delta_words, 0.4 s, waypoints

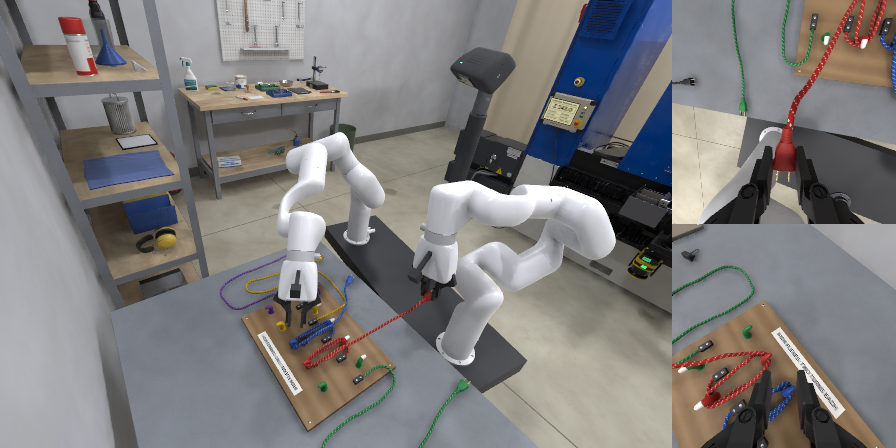R -52 698 568, 0 78 -62, -100 0 1, 26. L 300 605 609, 6 98 -17, -68 16 71, 23. Camera 858, 4 56 82, 100 -8 0

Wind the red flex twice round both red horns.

R right 0 L right 4 down 61 away 88 tipnear 8 ccw 8 tipleft 7 close 23
